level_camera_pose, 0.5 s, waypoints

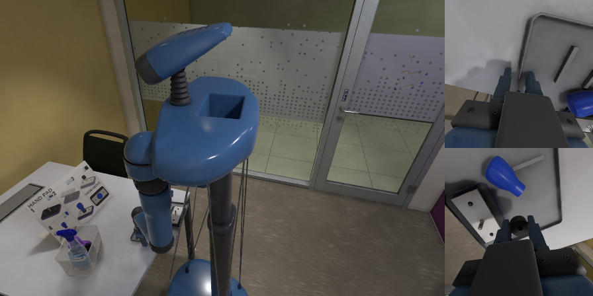R -354 1188 1137, -19 98 6, -94 -20 29, 33. L -420 1262 927, 0 100 0, 15 0 99, 30. Base. Camera 1281, 0 56 83, 100 0 0
R411797534481598506406480529033 L395815482500600500515500599030 B500500500

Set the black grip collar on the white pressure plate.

R411797534481598506406480529027 L395815482500600500515500599018
